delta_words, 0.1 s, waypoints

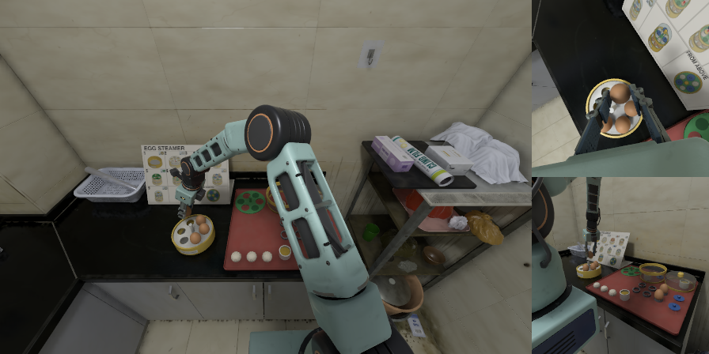R -326 621 510, -39 91 12, 27 -1 96, 41. Base. Camera 763, 0 66 75, 100 0 0

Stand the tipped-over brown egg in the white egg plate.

R left 2 down 8 tipaway 0 close 3 B500500500
